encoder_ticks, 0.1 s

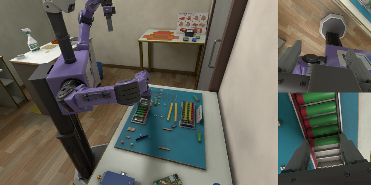R joints 110 30 61 111 78 80 169, 437 -80 50, 0 0 -100, -88 47 0, 61. L joints 170 45 66 97 44 -164 130, 293 207 494, 0 0 -100, 0 -100 0, 94. Torso joints 806. Base. Camera 292 -845 723, 12 80 -59, 98 -19 -5
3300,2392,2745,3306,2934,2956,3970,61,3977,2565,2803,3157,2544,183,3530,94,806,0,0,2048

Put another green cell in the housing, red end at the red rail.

3300,2392,2745,3306,2934,2956,3971,74,3977,2565,2802,3157,2545,183,3530,94,806,0,0,2048
